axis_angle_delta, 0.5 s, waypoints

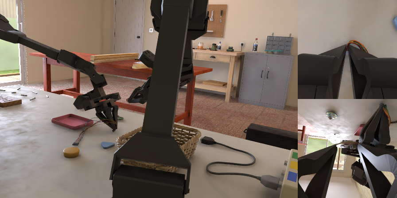R 459 -85 110, -13 85 -51, -96 -23 -15, 34. L 393 -65 19, 8 -50 -86, -99 -15 0, 3. Camera -191 -655 317, 77 59 -23, 62 -78 6

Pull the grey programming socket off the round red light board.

right position: 0.0 0.0 0.0; gripper: 2.4
left position: -0.1 0.1 -0.7; rotation: 0.94 0.34 -0.04 0.7; gripper: 1.8
